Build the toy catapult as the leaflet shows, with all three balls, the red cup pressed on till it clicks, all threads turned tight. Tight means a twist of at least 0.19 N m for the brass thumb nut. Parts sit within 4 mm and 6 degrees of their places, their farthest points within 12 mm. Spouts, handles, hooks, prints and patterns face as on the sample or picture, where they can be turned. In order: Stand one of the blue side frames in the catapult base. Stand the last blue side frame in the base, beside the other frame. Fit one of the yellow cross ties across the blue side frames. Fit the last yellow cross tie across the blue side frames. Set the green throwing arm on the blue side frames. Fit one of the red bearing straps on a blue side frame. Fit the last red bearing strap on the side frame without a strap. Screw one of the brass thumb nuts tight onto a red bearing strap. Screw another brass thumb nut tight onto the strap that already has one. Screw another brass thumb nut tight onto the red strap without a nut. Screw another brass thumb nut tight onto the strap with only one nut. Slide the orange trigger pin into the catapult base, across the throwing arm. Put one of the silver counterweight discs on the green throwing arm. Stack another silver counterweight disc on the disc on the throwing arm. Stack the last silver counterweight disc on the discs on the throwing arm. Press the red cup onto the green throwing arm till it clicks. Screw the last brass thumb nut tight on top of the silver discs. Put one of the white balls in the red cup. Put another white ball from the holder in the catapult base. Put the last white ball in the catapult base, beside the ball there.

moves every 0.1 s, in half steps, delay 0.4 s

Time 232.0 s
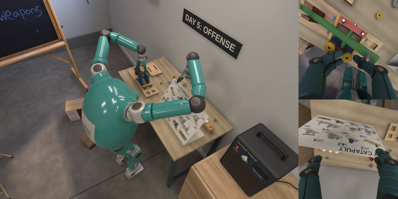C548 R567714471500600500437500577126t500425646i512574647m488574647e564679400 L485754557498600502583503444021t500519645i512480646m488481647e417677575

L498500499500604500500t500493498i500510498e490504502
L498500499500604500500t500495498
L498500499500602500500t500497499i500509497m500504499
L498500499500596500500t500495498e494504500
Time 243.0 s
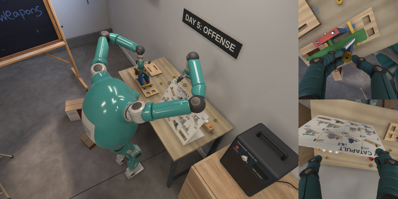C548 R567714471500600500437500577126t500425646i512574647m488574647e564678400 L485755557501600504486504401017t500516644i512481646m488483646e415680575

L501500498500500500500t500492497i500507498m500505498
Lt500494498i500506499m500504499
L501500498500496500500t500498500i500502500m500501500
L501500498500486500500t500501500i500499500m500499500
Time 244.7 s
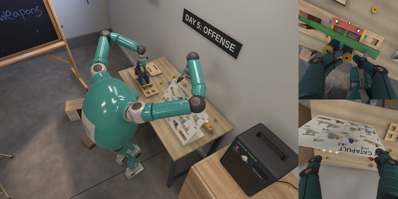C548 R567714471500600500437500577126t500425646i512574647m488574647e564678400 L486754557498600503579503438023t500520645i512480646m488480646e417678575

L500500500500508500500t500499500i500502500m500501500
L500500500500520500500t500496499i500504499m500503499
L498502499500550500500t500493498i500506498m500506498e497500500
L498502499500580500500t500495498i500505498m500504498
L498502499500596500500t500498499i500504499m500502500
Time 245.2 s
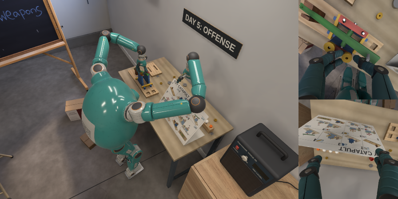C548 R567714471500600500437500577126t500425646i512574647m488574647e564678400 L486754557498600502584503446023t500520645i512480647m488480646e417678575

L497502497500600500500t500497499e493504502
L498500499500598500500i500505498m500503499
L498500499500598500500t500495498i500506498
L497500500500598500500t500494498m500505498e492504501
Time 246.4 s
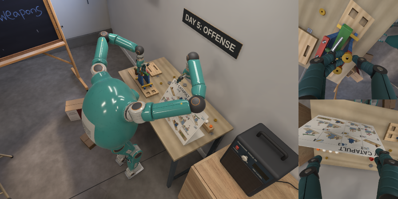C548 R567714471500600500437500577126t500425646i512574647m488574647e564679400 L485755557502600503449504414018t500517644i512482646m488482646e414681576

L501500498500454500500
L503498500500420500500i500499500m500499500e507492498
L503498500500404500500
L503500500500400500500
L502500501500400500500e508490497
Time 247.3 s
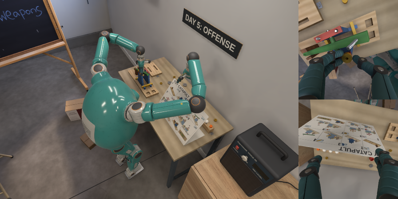C548 R567714471500600500437500577126t500425646i512574647m488574647e564679400 L485754557500600504517504402021t500519644i512481646m488480646e416680575

L500500500500478500500
hold
hold
L500500500500508500500t500499501i500503500m500502501
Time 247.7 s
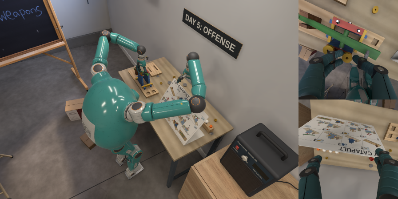C548 R567714471500600500437500577126t500425646i512574647m488574647e564679400 L486754557498600502579503439021t500519644i512480646m488480645e417678575

L498500499500522500500m500503501
L498502499500552500500t500502501i500499500m500499501e498496499
L498504499500580500500t500498499i500502499m500501499
L500502497500596500500t500494497i500506498m500504498
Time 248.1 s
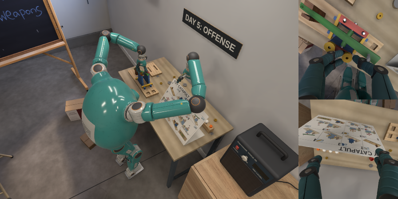C548 R567714471500600500437500577126t500425646i512574647m488574647e564679400 L486754557498600502584503447021t500519644i512480646m488481646e417678575

L498502499500598500500t500491497i500508498m500506498
L498500499498598499500e490506502
L497500500500598500500t500493498i500509498m500506499
L497500500500598500500i500510497m500506498
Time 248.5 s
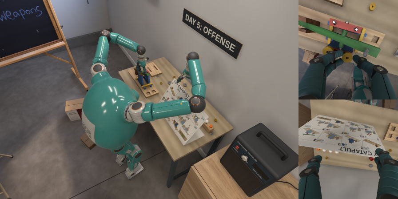C548 R567714471500600500437500577126t500425646i512574647m488574647e564678400 L485754557499600503560503420021t500519645i512481646m488481647e417678575

L498500499500592500500t500492497e492502501
L500500500500558500500
L501500498500520500500
hold
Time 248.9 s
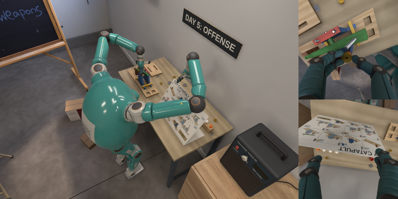C548 R567714471500600500437500577126t500425646i512574647m488574647e564679401 L485755557501600504491504401017t500517644i512481646m488483646e415680576

hold
L500500500500496500500t500494498i500507498m500504499
L500500500500486500500t500498500i500502500m500501500
L501498498500454500500t500501500i500499500m500499500
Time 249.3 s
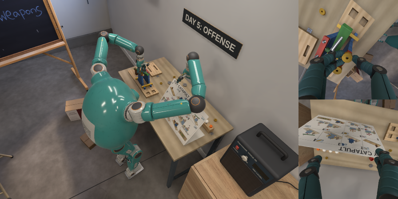C548 R567714471500600500437500577126t500425646i512574647m488574647e564678400 L485755557502600503449504414017t500517644i512482646m488483646e414680576

L503498497500420500500t500502500i500498500m500498500
L503498500500402500500e511490496
L503500500500400500500
L503500500500400500500
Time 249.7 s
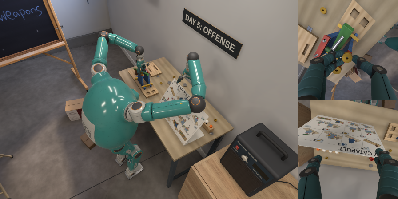C548 R567714471500600500437500577126t500425646i512574647m488574647e564679400 L485755557502600504457504410018t500517645i512481647m488483646e414680576

L502500501500400500500
L502500501500400500500e505490497
L502500501500406500500
L502500501500440500500t500501500
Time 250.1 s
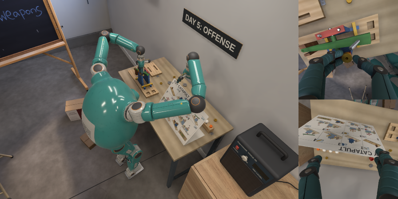C548 R567714471500600500437500577126t500425646i512574647m488574647e564678400 L485754557500600504527504404022t500519645i512480646m488480646e416679575

hold
L500500500
hold
Lt500498501i500504500m500503501
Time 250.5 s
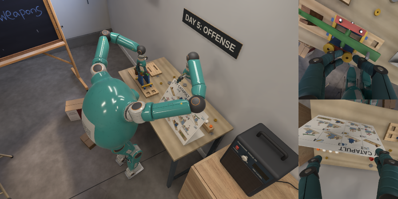C548 R567714471500600500437500577126t500425646i512574647m488574647e564678400 L485754557498600502582503443022t500519645i512480646m488480646e417678575

L500500500500508500500t500499500i500502500m500501500
L500500500500520500500t500496499i500504499m500503499
L498500499500550500500t500493497i500506498m500505498
L498502499500580500500t500495498i500505498m500503499
L498502499500596500500t500495498i500507498m500504499e493504502
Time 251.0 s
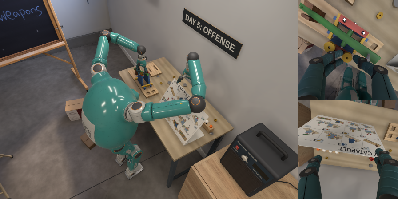C548 R567714471500600500437500577126t500425646i512574647m488574647e564678400 L485754557498600502584503445021t500519645i512480647m488481647e417678575

L498500499500598500500t500495499
L498500499500598500500
L497502500500600500500e490504502
L497502500500600500500t500494498i500508498m500504499
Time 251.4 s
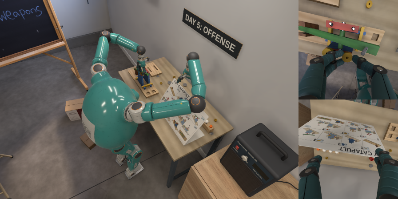C548 R567714471500600500437500577126t500425646i512574647m488574647e564678400 L485755557499600503553504415018t500517644i512481646m488483646e417679575

L498500499500592500500m500505499
L500500500500556500500t500493497i500509497m500506498
L500502500499522502500
hold
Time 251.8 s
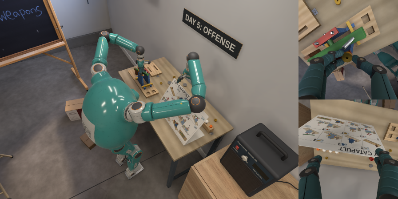C548 R567714471500600500437500577126t500425646i512574647m488574647e564678400 L485755557501600504481504402017t500517644i512481646m488483646e415680575

hold
L501500498500496500500t500494498i500506498m500504499
L501500498500486500500t500498500i500502500m500501500
L501500498500452500500t500501500i500499500m500499500
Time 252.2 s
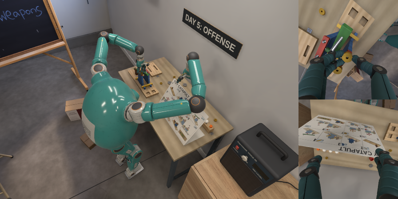C548 R567714471500600500437500577126t500425646i512574647m488574647e564679400 L484755557502600503449504414017t500517644i512482646m488484646e413681576

L501500498500420500500t500502500i500498500m500498500e505488497
L503500500500404500500
L503498500501400498500
L503500500500400500500
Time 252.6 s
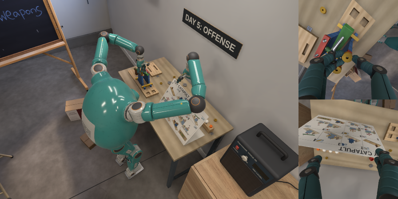C548 R567714471500600500437500577126t500425646i512574647m488574647e564679400 L485754557502600503457504410018t500517645i512481646m488483646e414681576

L503500500500398500500e508490497
L502500501500400500500
L503498503500408500500m500502499
L502502501500440500500
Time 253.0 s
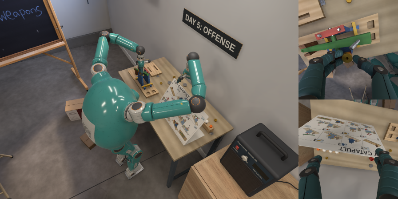C548 R567714471500600500437500577126t500425646i512574647m488574647e564679400 L485754557500600504526504404022t500519645i512480646m488481646e415679575

Lm500501500
hold
hold
L500500500500508500500t500501501m500499501
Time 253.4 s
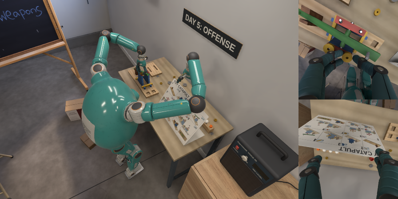C548 R567714471500600500437500577126t500425646i512574647m488574647e564678400 L486754557498600502582503443021t500519644i512480646m488481646e417678575

L502500501500520500500t500497499i500503499m500502499
L500502500500550500500t500493498i500507498m500506498
L498502499500582500500t500490497i500508498m500508498e497500500
L497502497500596500500t500492497
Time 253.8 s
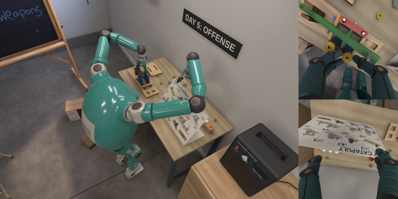C548 R567714471500600500437500577126t500425646i512574647m488574647e564678400 L486754557498600502584503446021t500519644i512480646m488481646e417678575

L498500499500598500500t500492497i500507498
L497500500500598500500i500508498
L497502500500598500500e492502501
L498502499500600500500
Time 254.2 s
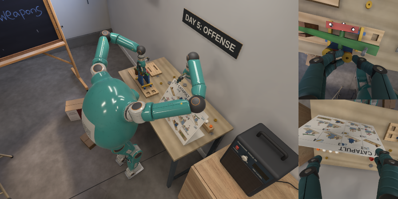C548 R567714471500600500437500577126t500425646i512574647m488574647e564678400 L486755557499600503552503415017t500517644i512481646m488483646e417678575

L498500499500592500500
L498502499500558500500
hold
hold
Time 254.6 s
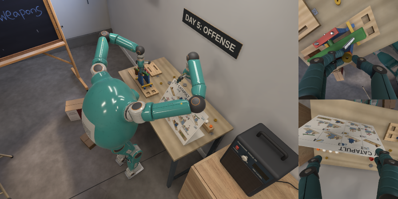C548 R567714471500600500437500577126t500425646i512574647m488574647e564678400 L485755557501600504482504402017t500517644i512482646m488483646e415680576

L501500498499500502500
hold
hold
L500502500500496500500t500494498i500505498m500505498
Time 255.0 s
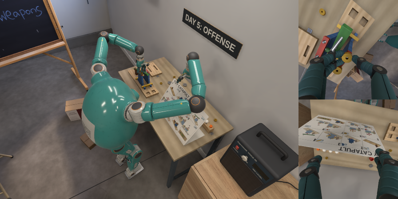C548 R567714471500600500437500577126t500425646i512574647m488574647e564678400 L485755557503600504449504414017t500517644i512482646m488483646e413681576

L501500498500486500500t500498500i500502500m500502500
L501500498500454500500t500501500i500499500m500499500
L503500500500420500500t500502500i500498500m500498500e507492498
L503500500500402500500
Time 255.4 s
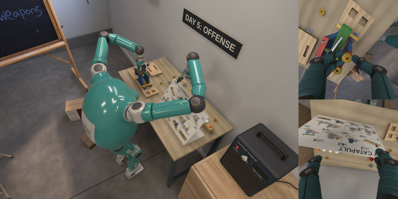C548 R567714471500600500437500577126t500425646i512574647m488574647e564679400 L485755557502600503449504414017t500517644i512482646m488483646e414681576

L503498500500400500500
L503498500500400500500
L502500501500398500500e505490497
L502500501500400500500m500502500
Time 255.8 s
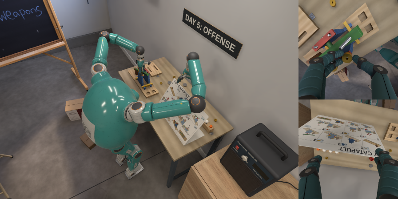C548 R567714471500600500437500577126t500425646i512574647m488574647e564679400 L485755557501600503489504401021t500519645i512481646m488480646e415680576

L502500501501406498500i500501500m500501500
L502502501500442500500t500501500i500501500m500500499
L502500501500478500500i500501500m500500499
L500500500i500500501
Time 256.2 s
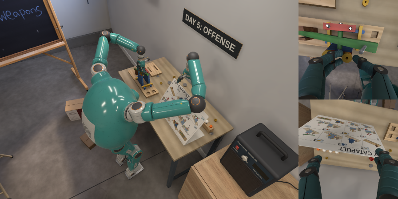C548 R567714471500600500437500577126t500425646i512574647m488574647e564679400 L485754557499600503560503420022t500519644i512480646m488480646e416679575

Li500499500
L500500500500502500500t500498501i500503500m500502501
L500500500500510500500i500504500m500503501
L498500499500524500500t500498501
